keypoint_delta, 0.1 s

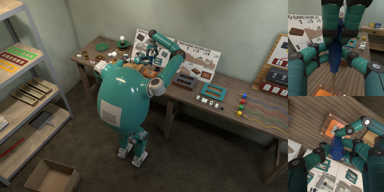R 68 1106 1498, -1 100 1, -100 0 -7, 14, tips 0 -16 145, 12 18 146, -12 14 147. L 57 1143 1495, 99 -2 -12, -12 0 -99, 17, tips 0 16 145, 12 -18 146, -12 -18 146. Base. Camera 2171, 0 73 68, 100 0 0

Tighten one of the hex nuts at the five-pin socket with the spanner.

R500500500486500499515500501t500515494i500486495m500487495 L500500500501500515498500485t500493497i500506497m500506497 B500500500
